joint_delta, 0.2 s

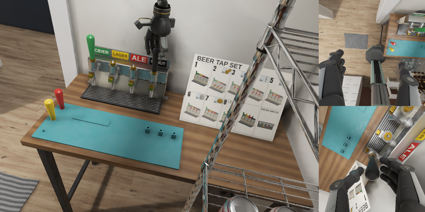R joints 104 36 -133 52 -68 29 70, 648 -457 275, -1 -1 -100, 79 61 -2, 39, tips 0 -29 145, 23 27 147, 0 28 146, -23 27 146. L joints 143 19 -128 93 -72 48 -115, 537 144 543, 0 0 -100, 0 -100 0, 126, tips 0 76 145, 23 -74 147, 0 -74 147, -23 -74 147. Torso joints 897. Base. Camera -111 -552 671, 75 5 -66, 17 -98 12

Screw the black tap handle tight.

R500499496499505503245501t500500500i500500500m500500500r500500501 L499501500501501499501500 B500500500
